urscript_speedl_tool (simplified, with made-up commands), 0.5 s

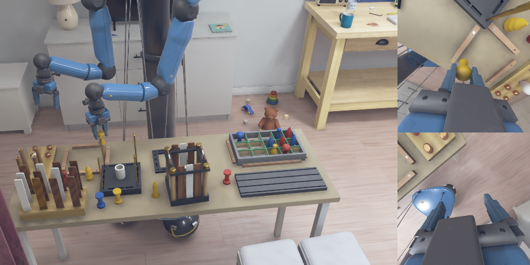R -712 1065 1664, -9 99 -6, -96 -7 28, 94. L -425 1104 1480, 0 100 0, -83 0 -56, 35. Base. Camera 1226, 1 59 81, 100 -1 0

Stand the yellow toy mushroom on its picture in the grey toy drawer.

right: speedl(in_tool([0.000, 0.000, 0.000, 0.00, 0.00, 0.00]), a=5)
right: rq_move(0)
left: speedl(in_tool([0.160, -0.179, 0.004, 0.00, 0.00, 0.00]), a=5)
left: rq_move(186)
set_base([0.000, 0.000, 0.000])
